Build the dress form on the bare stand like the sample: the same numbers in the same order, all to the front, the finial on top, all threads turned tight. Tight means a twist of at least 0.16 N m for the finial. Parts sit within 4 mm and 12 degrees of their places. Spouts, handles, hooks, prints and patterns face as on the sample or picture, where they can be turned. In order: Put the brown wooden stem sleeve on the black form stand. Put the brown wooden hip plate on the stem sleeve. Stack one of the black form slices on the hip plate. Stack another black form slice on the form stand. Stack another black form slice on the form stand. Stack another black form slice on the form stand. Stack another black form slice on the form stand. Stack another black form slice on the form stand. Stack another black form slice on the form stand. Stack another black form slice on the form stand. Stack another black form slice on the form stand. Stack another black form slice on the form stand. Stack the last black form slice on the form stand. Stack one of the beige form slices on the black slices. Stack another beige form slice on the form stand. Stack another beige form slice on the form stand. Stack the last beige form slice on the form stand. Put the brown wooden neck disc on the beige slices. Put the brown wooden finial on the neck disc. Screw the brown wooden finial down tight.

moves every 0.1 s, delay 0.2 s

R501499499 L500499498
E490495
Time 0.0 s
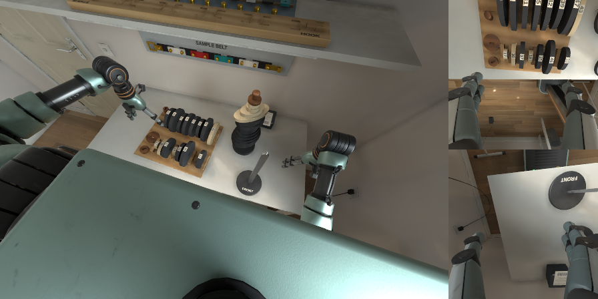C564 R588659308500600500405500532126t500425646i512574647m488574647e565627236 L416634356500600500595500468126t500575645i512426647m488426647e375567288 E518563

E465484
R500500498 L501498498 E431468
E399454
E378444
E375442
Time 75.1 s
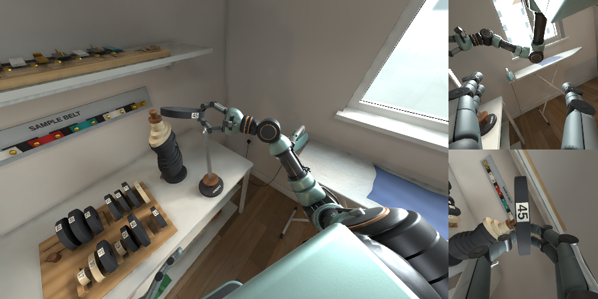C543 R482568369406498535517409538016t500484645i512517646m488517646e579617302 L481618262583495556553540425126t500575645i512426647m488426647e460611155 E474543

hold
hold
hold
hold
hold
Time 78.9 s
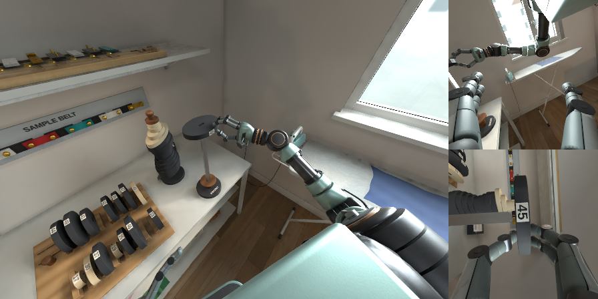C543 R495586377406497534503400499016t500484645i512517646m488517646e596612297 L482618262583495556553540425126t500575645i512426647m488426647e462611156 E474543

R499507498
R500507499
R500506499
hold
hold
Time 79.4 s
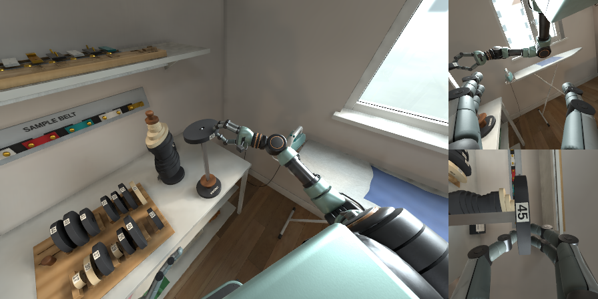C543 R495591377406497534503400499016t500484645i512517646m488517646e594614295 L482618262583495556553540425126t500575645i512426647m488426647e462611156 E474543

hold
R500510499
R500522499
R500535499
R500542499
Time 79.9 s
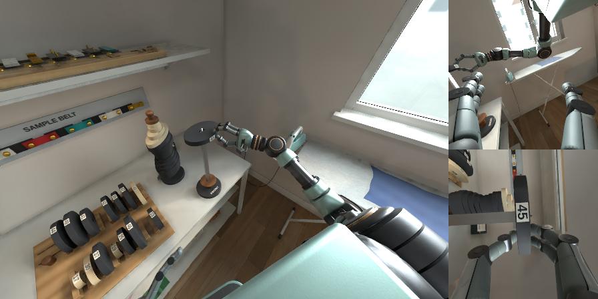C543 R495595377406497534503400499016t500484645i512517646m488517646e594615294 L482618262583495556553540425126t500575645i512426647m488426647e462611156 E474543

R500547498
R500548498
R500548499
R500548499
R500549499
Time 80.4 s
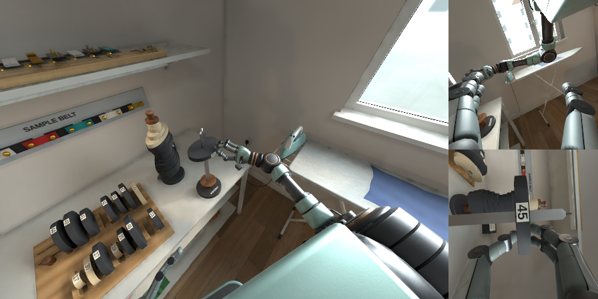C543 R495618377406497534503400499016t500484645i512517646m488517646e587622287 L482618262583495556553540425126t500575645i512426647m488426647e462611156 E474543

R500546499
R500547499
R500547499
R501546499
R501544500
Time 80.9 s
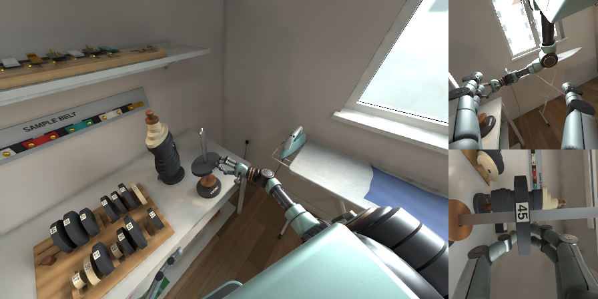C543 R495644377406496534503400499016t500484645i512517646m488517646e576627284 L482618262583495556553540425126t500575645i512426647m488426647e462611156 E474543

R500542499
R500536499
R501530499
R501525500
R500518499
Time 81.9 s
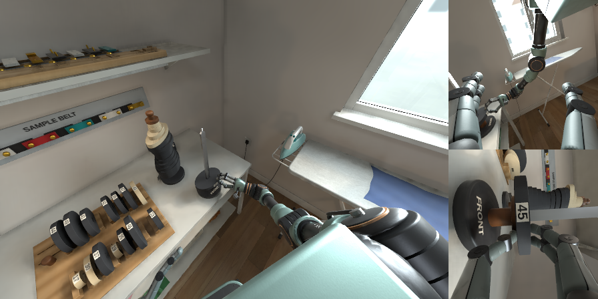C543 R495674377406497534503400499016t500484645i512517646m488517646e560626295 L482618262583495556553540425126t500575645i512426647m488426647e462611156 E474543

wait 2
Rt500514495i500487495m500488496
R501498499t500501500i500499500m500499500
R503496498t500499500i500501500m500501500
R507493497t500498500i500503500m500503500
R516492493t500497499i500504499m500504499
R524491490i500504500
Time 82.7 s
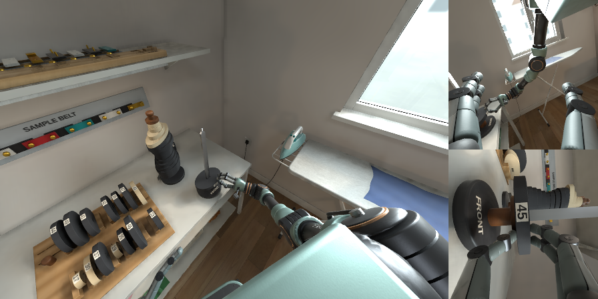C543 R496673377406497534503400499019t500482646i512518647m488518647e561626295 L482618262583495556553540425126t500575645i512426647m488426647e462611156 E474543

R528488487499498500500t500498499i500502500m500501500
R524482487498496501500t500498500i500501500m500501500
R509473487495493504500t500498500i500501500
R495466486492489505500
R485463485489487504500t500498501m500501501
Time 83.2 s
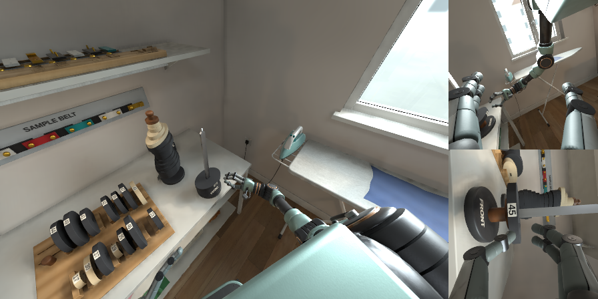C543 R507667372405498531503400501026t500479645i512522646m488521646e573627287 L482618262583495556553540425126t500575645i512426647m488426647e462611156 E474543

R481466486488487502500
R480469486488487501500
R481473487488488499500
R481476489488489498500
R484481490488491497500
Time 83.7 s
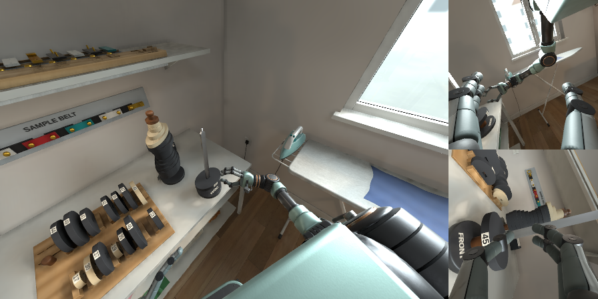C543 R500650364401496511506402521029t500476646i512522646m488523647e578626286 L482618262583495556553540425126t500575645i512426647m488426647e462611156 E474543

R487486492490493496500
R491490494493495497500
hold
hold
hold
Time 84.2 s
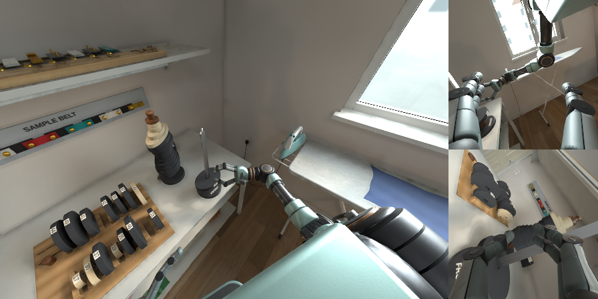C543 R493642360400502497497408538029t500476646i512522646m488523647e576626288 L482618262583495556553540425126t500575645i512426647m488426647e462611156 E474543

B499504504
B498514514
B495528529
B492542544
B490553554
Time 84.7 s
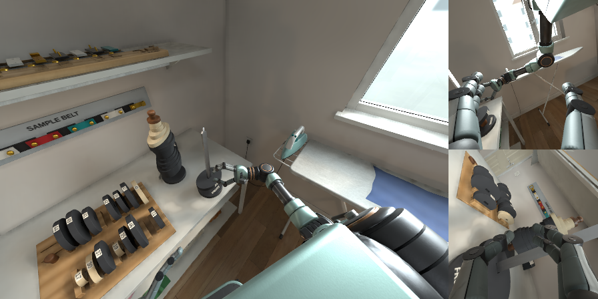C543 R492642359400502496497408540029t500476646i512522646m488523647e574626287 L482618262583495556553540425126t500575645i512426647m488426647e461611155 E474543

B489558559
B488559561
B489553555
R504499500500500500500 B491545547
B494533535
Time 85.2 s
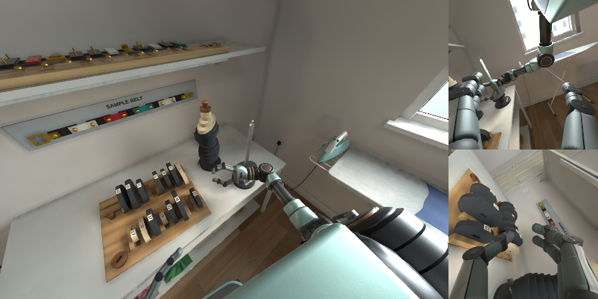C543 R493641359400503496496408540029t500476646i512522646m488523647e578626288 L482618262583494556553540425126t500575645i512426647m488426647e463611156 E474543

R503500501 B497517520
hold
hold
hold
hold
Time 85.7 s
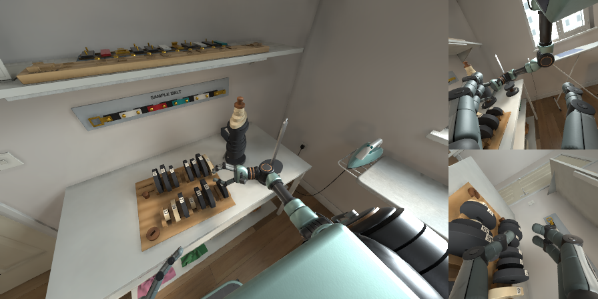C543 R493641360400503496496408539029t500476646i512522646m488523647e578626289 L483618262583494556553540425126t500575645i512426647m488426647e465611157 E474543

hold
hold
hold
hold
hold
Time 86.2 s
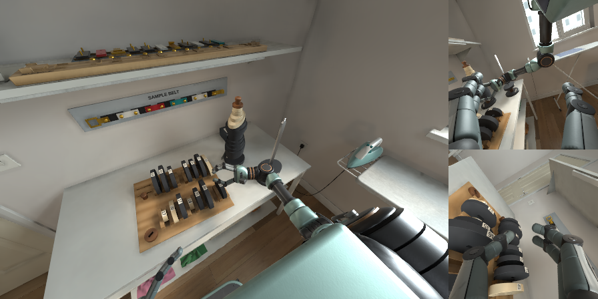C543 R492641359400503496496408540029t500476646i512522646m488523647e576626288 L482618262583494556553540425126t500575645i512426647m488426647e463611156 E474543

hold
R496496497497499498500
R492492496494497496500
R488489495490496494500
R486489495487496491500
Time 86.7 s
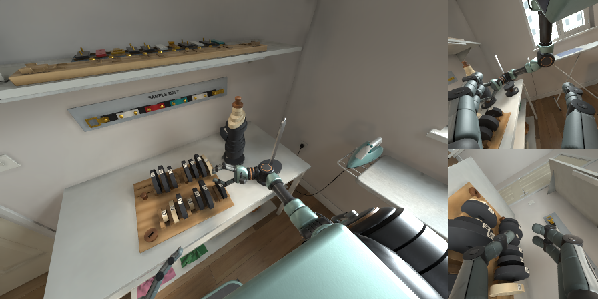C543 R492641359400503495495409541029t500476646i512522646m488523647e576626288 L482618262583495556553540425126t500575645i512426647m488426647e462611156 E474543

R485489497486497490500
R486490499486499489500
R487492501486501488500
R488493503486502488500
R489495505486504488500
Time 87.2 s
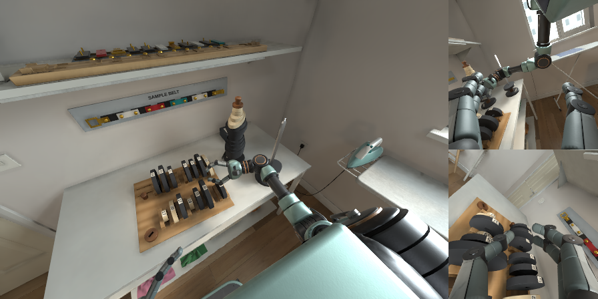C543 R485636358402517487479423560029t500476646i512522646m488523647e572626291 L482618262583495556553540425126t500575645i512426647m488426647e462611156 E474543

R491496507487506488500
R491497509487507488500
R492497510487508488500
R493497511488510489500
R494498512488511490500
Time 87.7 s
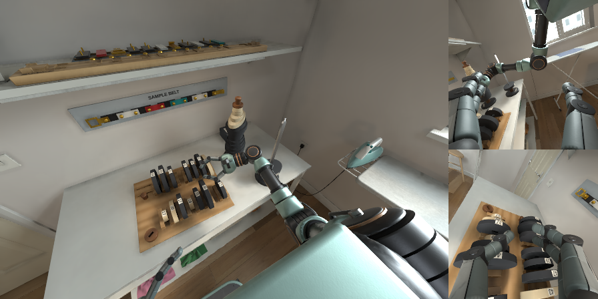C543 R479635361407535489470446579029t500476646i512522646m488523647e565625296 L482618262583495556553540425126t500575645i512426647m488426647e462611156 E474543

R494499513488512490500
R495499513489512490500
R495500514490512491500
R496500515490513492500
R496500515490514492500
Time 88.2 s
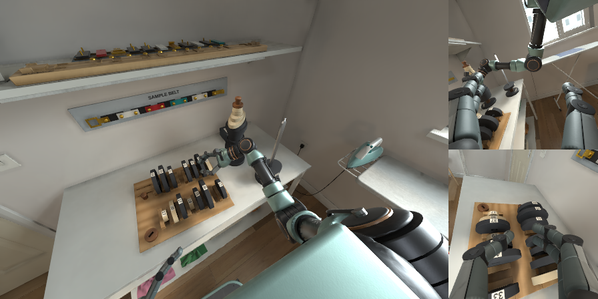C543 R476635368413549496478468592029t500476646i512522646m488523647e558624300 L482618262583495556553540425126t500575645i512426647m488426647e462611156 E474543

R496499514490514492500
R497500515491515493500
R497500515491515493500
R498501515491516493500
R498501514492516494500
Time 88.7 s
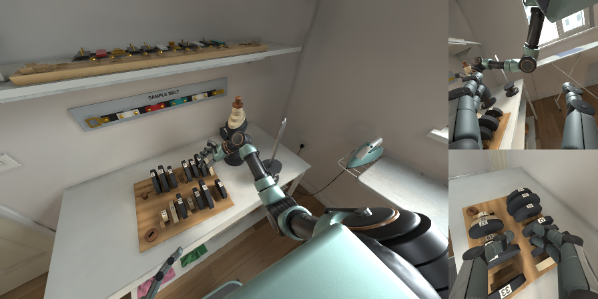C543 R474636377422562507501490599029t500476646i512522646m488523647e551622303 L482618262583495556553540425126t500575645i512426647m488426647e463611156 E474543

R498501515492516494500
R498502514492515494500
R498502514492516494500
R498503513492517494500
R498502512493517494500
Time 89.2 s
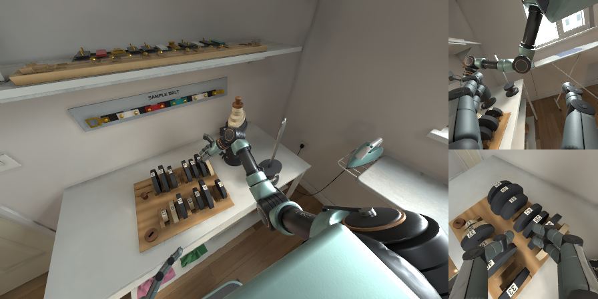C543 R473637386433573517529504596029t500476646i512522646m488523647e543619307 L482618262583495556553540425126t500575645i512426647m488426647e463611156 E474543

R498503512494516493500
R498503512494517493500
R498504511494517494500
R498505509495517494500
R497505508495516493500
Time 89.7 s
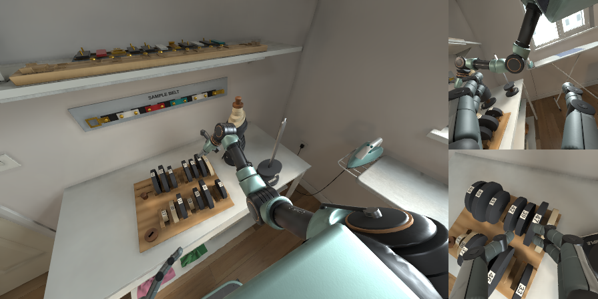C543 R472640393449582525557511581029t500476646i512522646m488523647e534615310 L482618262583495556553540425126t500575645i512426647m488426647e463611156 E474543

R497506507495516492500
R496507506496516491500
R496508503497515491500
R495507501497514491500
R496507499498510492500
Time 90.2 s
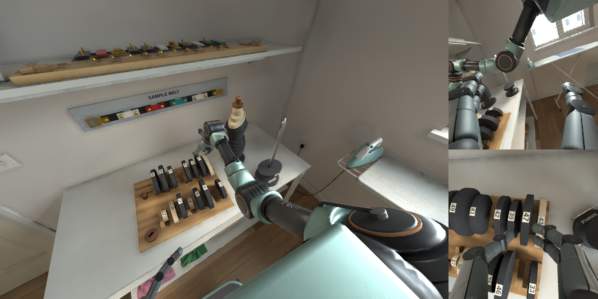C543 R471644398469590529580509560029t500476646i512522646m488523647e525609312 L482618262583495556553540425126t500575645i512426647m488426647e463611156 E474543

R497505499499506494500
R499502498500503497500
R500500499
hold
R501499499500500500500
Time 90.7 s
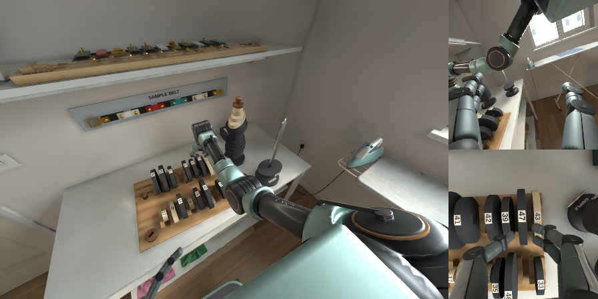C543 R470647398485594530589500545029t500476646i512522646m488523647e518604313 L482618262583494556553540425126t500575645i512426647m488426647e463611156 E474543

R501500499
R500509498
R499520497501499500500
R499529497
R500532498
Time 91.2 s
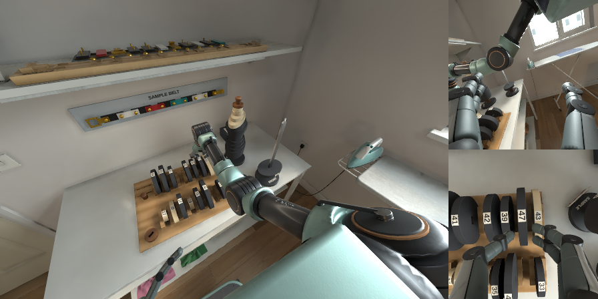C543 R469650398485594530589500545029t500476646i512522646m488523647e518604312 L482618262583495556553540425126t500575645i512426647m488426647e463611156 E474543

R501526499
R501520499
R500510499
hold
hold
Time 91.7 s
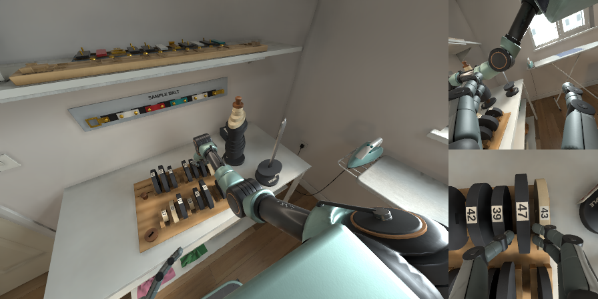C543 R469664397485594530589500546029t500476646i512522646m488523647e519606311 L482618262583495556553540425126t500575645i512426647m488426647e463611155 E474543

R501498499
Rt500505500i500496500m500495500
R501500500t500506500m500494500
R501501500t500506500i500496500
Rt500506500i500495500m500494500
R501499499t500501499m500499499
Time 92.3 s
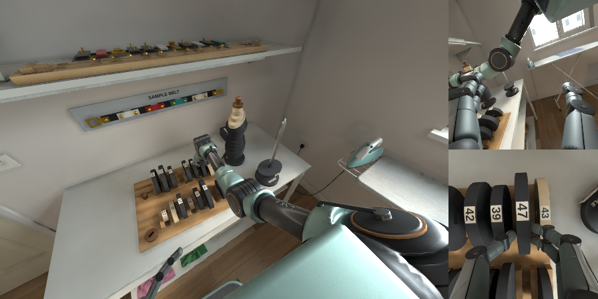C543 R469665398485594530589500546021t500480646i512519646m488519647e519606311 L482618262583495556553540425126t500575645i512426647m488426647e463611156 E474543

Rt500502499i500499500m500498499
Rt500513495i500492497m500490496
Rt500524489i500485493m500482493
R500497499t500530484i500479490m500477490
R500488499m500477490
R500476499i500479491m500476490
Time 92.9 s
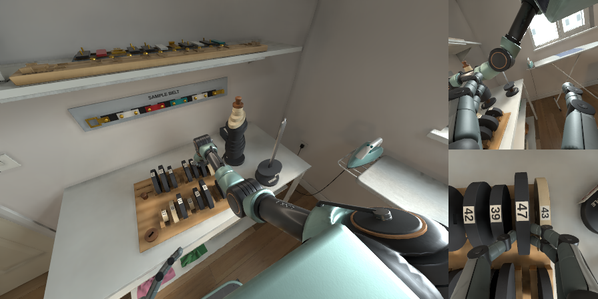C543 R469665398485594530589500546017t500483645i512517646m488517646e519606311 L482618262583495556553540425126t500575645i512426647m488426647e463611156 E474543

R500463499501500501500
R500452499
R501446499
R501444500
R502445503502497502500
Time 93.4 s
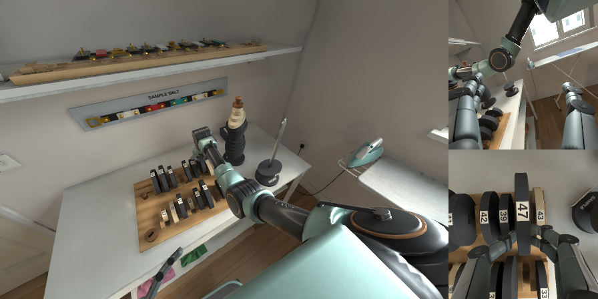C543 R469651397484594531589500546016t500484645i512517646m488517646e518606311 L482618262583495556553540425126t500575645i512426647m488426647e463611155 E474543

R504445508505493504500
R507451510508490506500
R509453511510487507500
R510460510511486507500
R509463508512486506500
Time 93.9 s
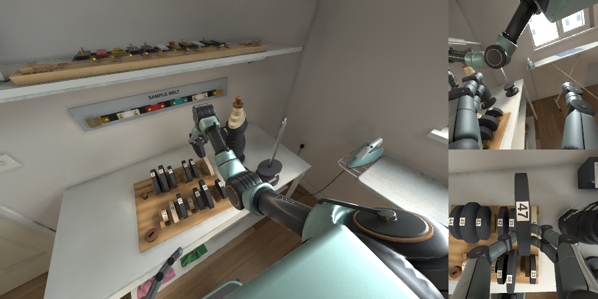C543 R470625400478591534586501552016t500484645i512517646m488517646e519602316 L482618262583494556553540425126t500575645i512426647m488426647e463611156 E474543

R508466505513486505500
R508467504513486504500
R508470502513486503500
R508472500513486503500
R508473498514486502500
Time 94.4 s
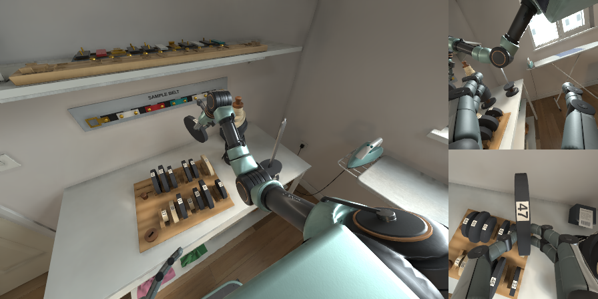C543 R474603405457578545568495573016t500484645i512517646m488517646e527603319 L482618262583495556553540425126t500575645i512426647m488426647e463611155 E474543

R508474497514487502500
R507476495514487502500
R506477494514487501500
R506478493514487500500
R506479492515487500500
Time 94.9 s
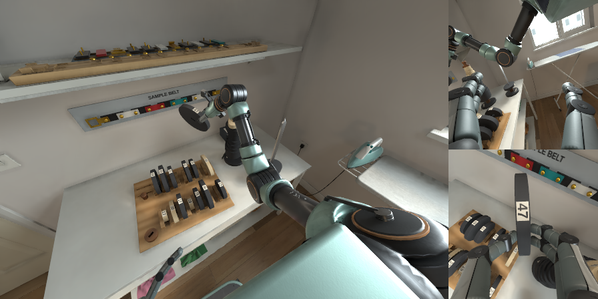C543 R478589405443564551548476584016t500484645i512517646m488517646e536604321 L482618262583495556553540425126t500575645i512426647m488426647e463611155 E474543

R506480490515487500500t500527486i500478490
R505481489515488500500
R505482488515488500500
R505484488515488500500
R505485486515487499500
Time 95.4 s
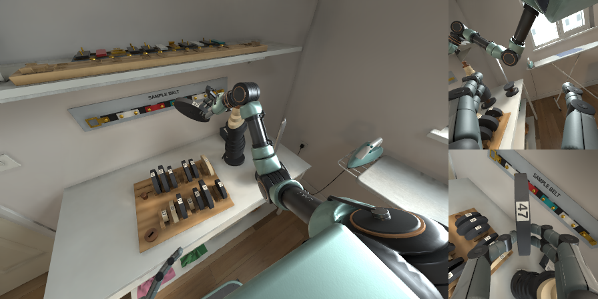C543 R480579401431551552528453584016t500484645i512517646m488517646e545606321 L482618262583495556553540425126t500575645i512426647m488426647e463611155 E474543

R504486485515488499500
R504487485516488499500
R504488484516488500500
R504489483516488500500
R504490482515488500500
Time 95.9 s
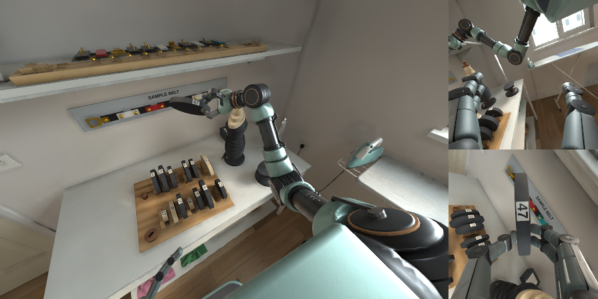C543 R482571394421538548510431572016t500484645i512517646m488517646e556608320 L482618262583495556553540425126t500575645i512426647m488426647e462611156 E474543

R504491482515489500500
R504493483516489500500
R504494483516490501500
R505495484514491501500
R504497486511492501500
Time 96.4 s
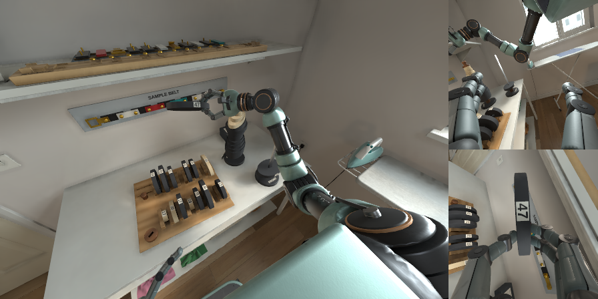C543 R484567386413528540497415553016t500484645i512517646m488517646e567609318 L482618262583495556553540425126t500575645i512426647m488426647e462611156 E474543

R503498490508495501500
hold
R500498498501499500500
hold
R500499498
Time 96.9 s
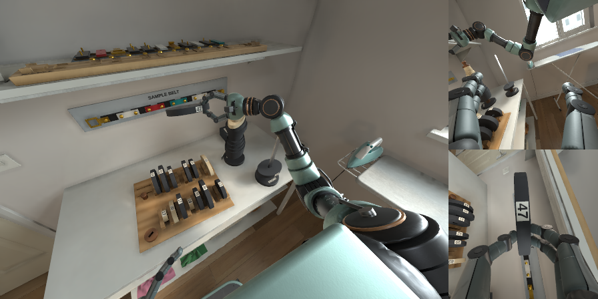C543 R485565380408519533493406533016t500484645i512517646m488517647e576609315 L482618262583495556553540425126t500575645i512426647m488426647e462611156 E474543

B500499499
B501493490
B502480475
R503499500500500501500 B502466457
B503455443
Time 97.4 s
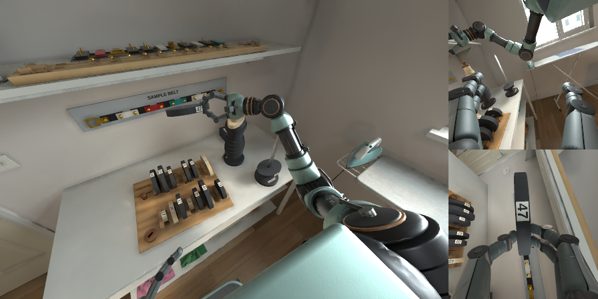C543 R486565379408519533492406533016t500484645i512517646m488517647e577608316 L482618262583494556553540425126t500575645i512426647m488426647e463611156 E474543

B503449435
B503448434
B502451437
B502460448
B502472463
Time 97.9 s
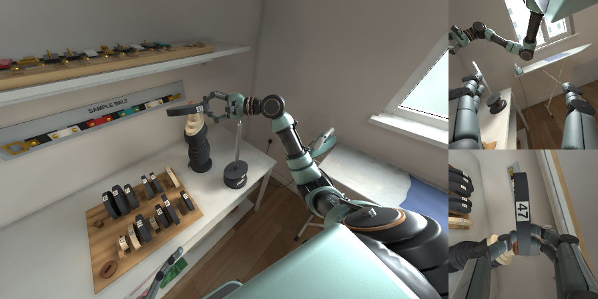C543 R486566379407519533493406533016t500484645i512517646m488517647e576608314 L482618262583495556553540425126t500575645i512426647m488426647e462611155 E474543

B501486481
hold
hold
hold
hold
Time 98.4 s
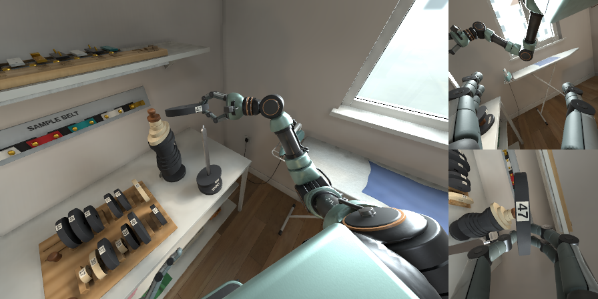C543 R485565379407519533493406533016t500484645i512517646m488517647e574609315 L481618261583495556553540425126t500575645i512426647m488426647e460611154 E474543

hold
hold
hold
hold
hold
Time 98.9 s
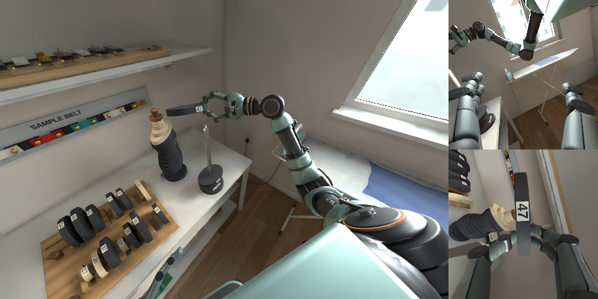C543 R485565379407519533493406533016t500484645i512517646m488517647e576608315 L482618262583495556553540425126t500575645i512426647m488426647e462611156 E474543

hold
R502499496503499501500
R504499494506497501500t500526487i500477490m500476489
R506499492509495502500
R507500491511494502500
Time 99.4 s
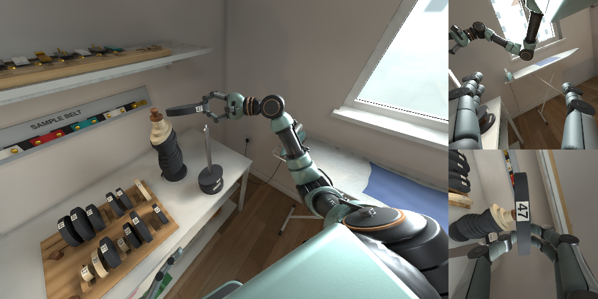C543 R486565379407518533493406532016t500484645i512517646m488517647e577609315 L482618262583495556553540425126t500575645i512426647m488426647e463611156 E474543

R511504493513495503500
R515508498515497505500
R520512507513501505500
R521514513510504504500
R518513513506505503500
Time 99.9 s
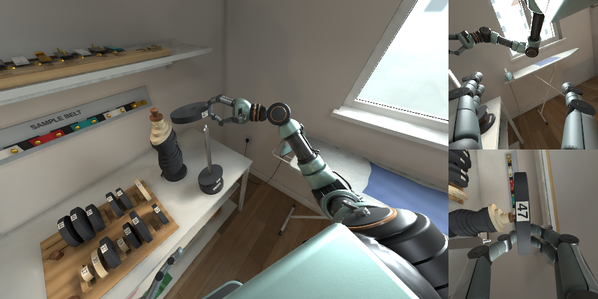C543 R491567376404507528496401510016t500484645i512517646m488517646e590607310 L482618262583495556553540425126t500575645i512426647m488426647e462611156 E474543

R512510511503504502500
R505504505
R501501501501501500500
hold
R499498498
